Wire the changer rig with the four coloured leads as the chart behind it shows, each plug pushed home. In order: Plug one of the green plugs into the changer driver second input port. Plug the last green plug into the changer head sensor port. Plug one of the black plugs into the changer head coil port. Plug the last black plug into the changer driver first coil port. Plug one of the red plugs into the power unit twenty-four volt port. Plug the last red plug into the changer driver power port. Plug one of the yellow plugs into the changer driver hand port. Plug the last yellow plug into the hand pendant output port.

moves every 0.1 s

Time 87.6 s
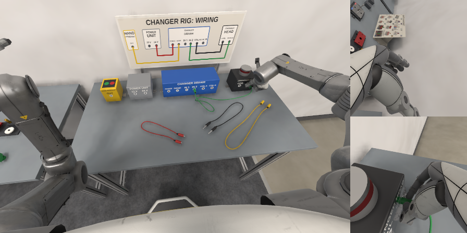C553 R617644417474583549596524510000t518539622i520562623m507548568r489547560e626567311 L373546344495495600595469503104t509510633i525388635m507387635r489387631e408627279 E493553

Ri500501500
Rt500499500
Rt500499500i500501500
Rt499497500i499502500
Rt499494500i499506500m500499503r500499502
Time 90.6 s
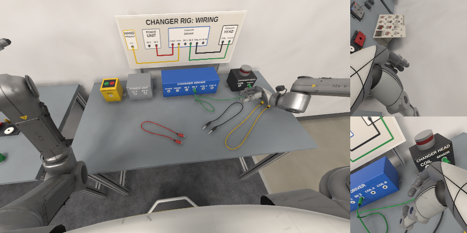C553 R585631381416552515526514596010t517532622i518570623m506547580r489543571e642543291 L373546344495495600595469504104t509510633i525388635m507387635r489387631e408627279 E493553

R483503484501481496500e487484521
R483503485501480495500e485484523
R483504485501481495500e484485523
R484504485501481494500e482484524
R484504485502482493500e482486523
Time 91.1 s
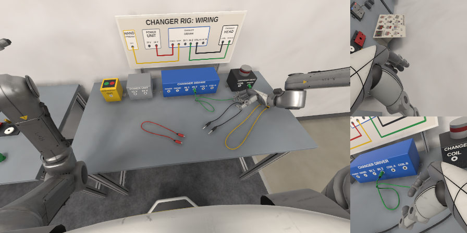C553 R577633372421560488493510599010t517532622i518570623m506547580r489543571e635536301 L373546344495495600595469504104t509510633i525388635m507387635r489387631e408627279 E493553

R484503486503482493500e484487519
R484504486503482492500
R484505486503482492500
R484505487504483491500e483488517
R484505487505484491500e482487517
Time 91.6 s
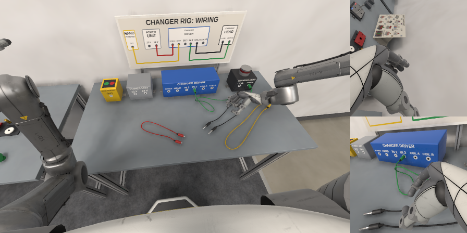C553 R570636364437572470464507593010t517532622i518570623m506547580r489543571e628531309 L373546343495495600595469504104t509510633i525388635m507387635r489387631e408627279 E493553

R485506487505484491500e482487516
R486506487506484491500e480487517
R486507487507484491500e479487517
R486508487507485491500e479488516
R488508489507487491500e482489513
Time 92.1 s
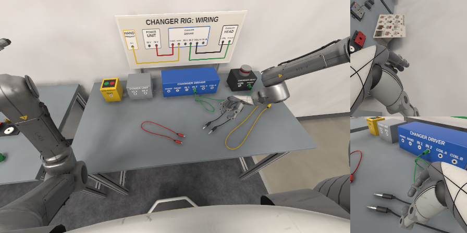C553 R564640358457583465442505581010t517532622i518570623m506547580r489543571e619525317 L373546343495495600595469504104t509510633i525388635m507387635r489387631e408627279 E493553

R490507491506489493500
R492510492504492496500
R494513493502496498500e490504509
R496511495e491503508
hold
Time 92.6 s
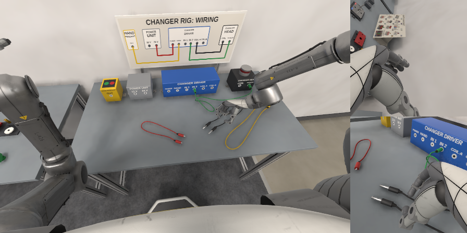C553 R561645354467588466433504574010t517532622i518570623m506547580r489543571e615526321 L373546343495495600595469503104t509510633i525388635m507387635r489387631e408627279 E493553

hold
hold
hold
R499500499
R497501497t500498500i500501500
R491504492500501500500
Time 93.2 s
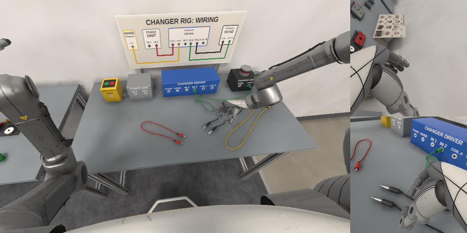C553 R560646354467588466433504574011t517532622i518571623m506547580r489543571e615526321 L373546343495495600595469503104t509510633i525388635m507387635r489387631e408627279 E493553

R486508488500502500500
R483513485501502500500
R484516486
R489517489
R493515494500501500500
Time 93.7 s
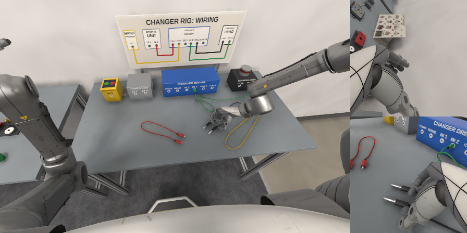C553 R553652348467588467435504576013t516530622i518572623m506547580r489543571e616532322 L373546343495495600595469503104t509510633i525388635m507387635r489387631e408627279 E493553

R496511496
R499508497i499501501
Rt500502500i499500501
Rt501504500i500498501
Rt501504500
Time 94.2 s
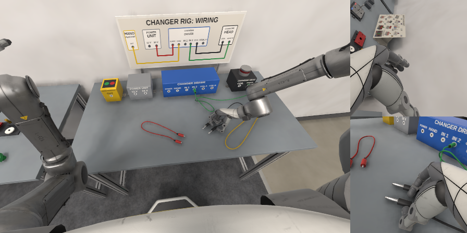C553 R552654348465588469436502577010t517532622i519570622m506547580r489543571e617535322 L373546344495495600595469503104t509510633i525388635m507387635r489387631e408627279 E493553

Rt501504500i500497501
Rt501504500i500498501
Rt500504500i499499502
Rt500504500i499499502
Rt500504500i499499502
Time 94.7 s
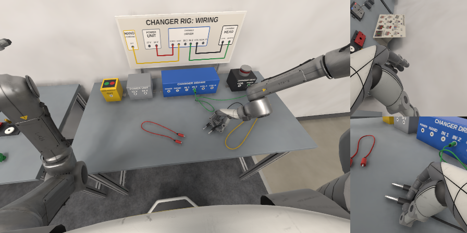C553 R552654348465588468436502577001t517537622i519562622m506547580r489543571e617535322 L373546344495495600595469503104t509510633i525388635m507387635r489387631e408627279 E493553

Rt500507498i500497499m500500499r500500499
Rt502517493i503487493m500500497r500500497
Rt503525488i505479486m500500496
Rt503525488i504478486r500500497
Rt503526488m500500497r500500497
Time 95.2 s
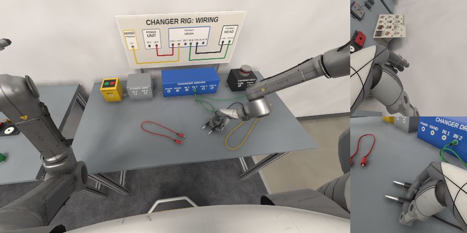C553 R552655347466588467436503576000t518539622i520561622m507547576r489543568e616535322 L373546344495495600595469503104t509510633i525388635m507387635r489387631e408627279 E493553

Rt503526488m500500497r500500497
Rt503526488m500500497r500501497
Rt503526488m500500497r500501497
Rt503526488m500500497r500501497
R500501499t503526488i505477485m500500497r500501497
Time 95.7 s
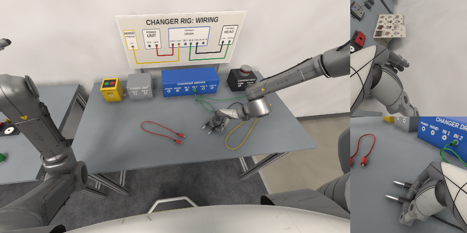C553 R552655347466588467436504576000t518539622i520562622m507547571r489544563e616535322 L373546344495495600595469503104t509510633i525388635m507387635r489387631e408627279 E493553

R501496499t503526488m500500497
R502489500500501500500t503526488m500501498r500501498
R504483502500504500500t502522490i504480488m500501498r500501498
R507481504500508500500t501516493i503485491m500501498r500501498
R511483505500514500500t500511496i502489495m500501498r500501499
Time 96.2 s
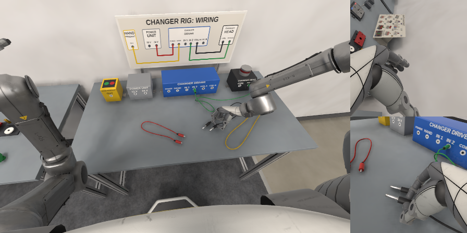C553 R554648348464588469440504580000t518539622i519562623m507548568r489546560e618529319 L373546343495495600595469503104t509510633i525388635m507387635r489387631e408627279 E493553

R513485507500518500500t500512495i502488494m500501499
R516487509500519500500t501515494i503486492
R517489510500519500500t501518492i503483490m500500501
R516491510500519500500t502520491i504480488r500500501
R517493510500520500500t501520490i502480487
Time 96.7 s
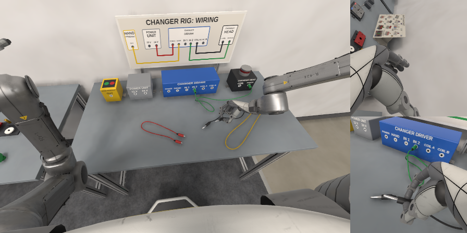C553 R562641354456588483471504596000t518540622i522562623m507549567r489547560e629527308 L373546344495495600595469503104t509510633i525388635m507387635r489387631e408627279 E493553

R517494511500520500500t502520491
R517495511500519500500t502523489i503478486
R517496512501519500500t502525487i504476483
R518496512501520500500t502525487
R518497512500520500500t503526487
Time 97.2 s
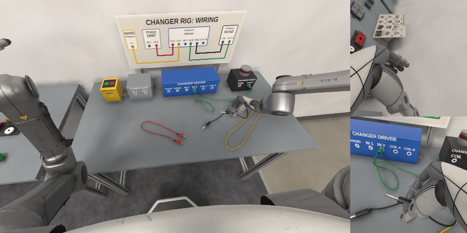C553 R571638362453588499507505600000t518539623i520562623m507549567r489547560e639534295 L373546344495495600595469503104t509510633i525388635m507387635r489387631e408627279 E493553

R517498512500519500500t503526487
R516499512501519500500t503526487
R516499513501519499500t503526487e500505501
R516500513501520499500t503526487
R515500514501520500500t503526487
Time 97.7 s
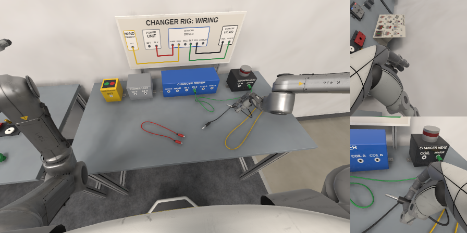C553 R580638369455588514538505592000t518539623i520562623m507549567r489547560e641538293 L373546344495495600595469503104t509510633i525388635m507387635r489387631e408628279 E493553

R514502513500519500500t503526487
R515501514500519499500t503526487
R515502514500520499500t503526487
R514502514500520499500t503526487
R513502514500519500500t503526487
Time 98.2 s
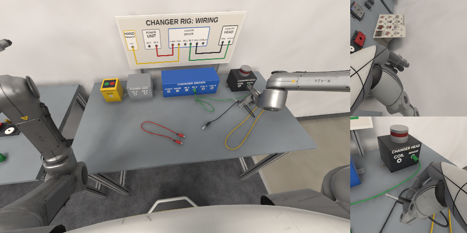C553 R590638378464588530571505570000t518539623i520562623m507549567r489547560e639542296 L373546344495495600595469503104t509510633i525388635m507387635r489387631e408628278 E493553

R513502515500519500500t503526487
R513503516500520499500t503526487
R513504516500520499500t503526487e487509520
R512504517501519499500t503526487e486507520
R511504517501519499500t503526487
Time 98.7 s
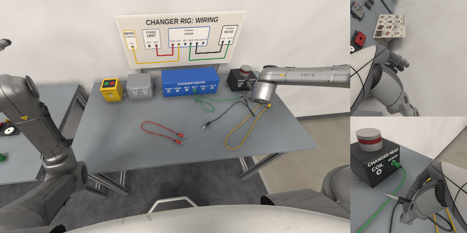C553 R598640387477588542591505541000t518539623i520562623m507549567r489547560e634546304 L373546344495495600595469503104t509510633i525388635m507387635r489387631e408627279 E493553

R509504517500520500500t503526487
R508504518500519500500t503526487
R506505517500516499500t503526487
R504505516500512499500t503526487
R502505516500507500500t503526487
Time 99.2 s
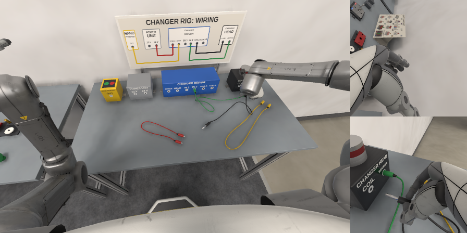C553 R603642397490588546599505511000t518539623i520562623m507549567r489547560e627552313 L373546343495495600595469503104t509510633i525388635m507387635r489387631e408627279 E493553

R501504513t502523489i504478486
R500502507t502523488i504478485
Rt502521490i504480487
Rt501515493i503485491m500500499r500501499
Rt501511496i502489494
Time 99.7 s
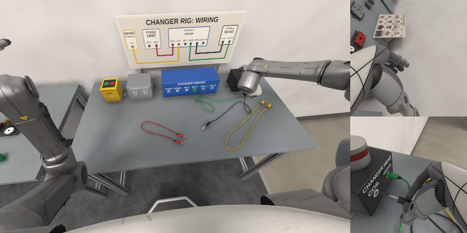C553 R603643401491588547599505509000t518539623i521562623m507549567r489547560e624554315 L373546343495495600595469503104t509510633i525388635m507387635r489387631e408627279 E493553

Rt500511496i500489493
Rt501511496m500500501r500499500
R500501500500501499500t501511495
R499501505499504499500t501511495
R498500509497506499500t501511495
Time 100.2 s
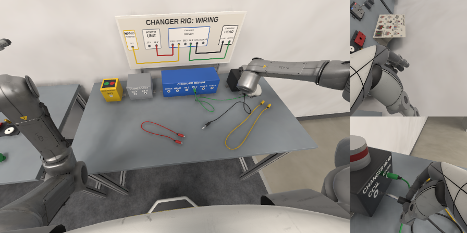C553 R603643402493588546600505507000t518539623i520561622m507549568r489547560e623554317 L373546343495495600595469503104t509510633i525388635m507387635r489387631e408627279 E493553

R497500508497505500500t501512495
R498500505499503500500t501512495
Rt501513495
Rt501512495
Rt501512496
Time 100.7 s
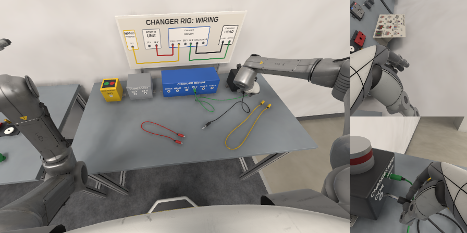C553 R603643405495590544600505501001t518538623i520561622m507549568r489547560e620555319 L373546343495495600595469503104t509510633i525388635m507387635r489387631e408627279 E493553

Rt501512496
Rt501512495
Rt501512495
R500501499t501512495
Rt501512495
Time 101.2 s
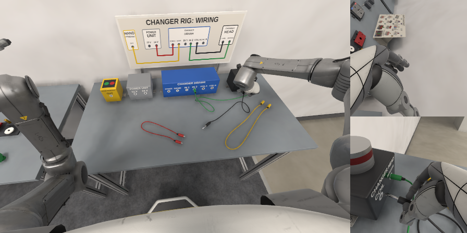C553 R603644405495589544600505501001t518538623i520561622m507549568r489547560e620555319 L373546343495495600595469503104t509510633i525388635m507387635r489387631e408627279 E493553

Rt501512495
Rt501512495
Rt501512496
Rt501512496
R500500499499497500500t501512495
R500499499498494500500t501512495
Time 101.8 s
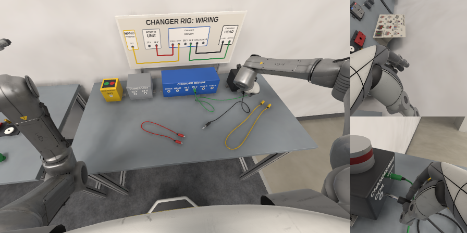C553 R603644405495590544600505503001t518538623i520561622m507549568r489547560e620555319 L373546343495495600595469503104t509510633i525388635m507387635r489387631e408627278 E493553

R501499499498492500500t501512495
R501499500498492500500t501512495
R501499500498493500500t501512495
R500499500498494500500t501512496
Rt501512496
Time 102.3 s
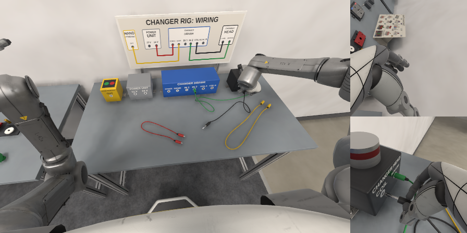C553 R603643405489592539599505516001t518538623i520561622m507549568r489547560e622554317 L373546343495495600595469503104t509510633i525388635m507387635r489387631e408627279 E493553

Rt501512496
Rt501512495
Rt501512495
Rt501512495
R499500500t501512495
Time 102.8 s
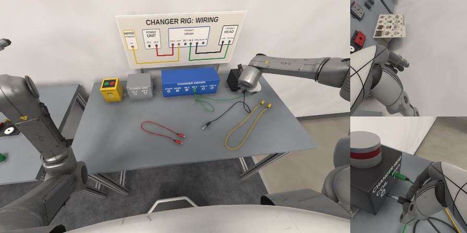C553 R603643405489592539598505517001t518538623i520561622m507549568r489547560e623554317 L373546343495495600595469503104t509510633i525388635m507387635r489387631e408627279 E493553

R499500501500499501500t501512495
R499500505t501512496
R499500509t501512496
R498500508t501512496
Rt501512495
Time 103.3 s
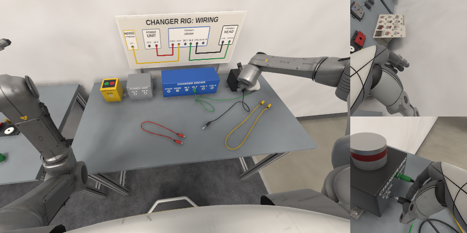C553 R603643408488592538598506517000t518539623i520561622m507549568r489547560e621555319 L373546343495495600595469503104t509510633i525388635m507387635r489387631e408627279 E493553

Rt501512495
Rt501512495
Rt501512495
Rt501512495
R499500502t501512496
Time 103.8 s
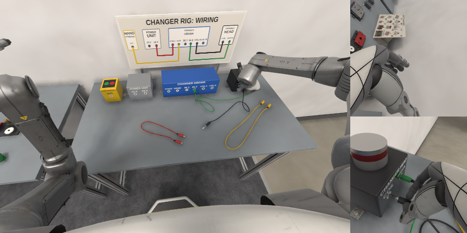C553 R603643408488592538598506517001t518539623i520561622m507549568r489547560e621555318 L373546343495495600595469503104t509510633i525388635m507387635r489387631e408627279 E493553

R498501505t501512496
R498501506t501512495
R498500506t501514494i502487493r500500501
R498500506t502517493i503485491
R498501506t502520492i504483490
